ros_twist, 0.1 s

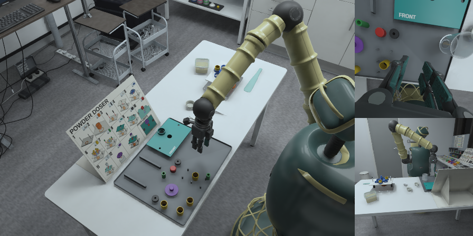R 515 83 120, 1 -1 -100, -14 -99 1, 35. Base. Camera 160 798 1185, 37 -55 -75, -84 -55 -1

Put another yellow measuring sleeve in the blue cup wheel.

twist: {linear: {x: -0.081, y: 0.219, z: -0.055}, angular: {x: -0.02, y: 0.04, z: -0.09}}
gripper: {position: 0.035}
cmd_vel: {linear: {x: 0.000, y: 0.000}, angular: {z: 0.00}}
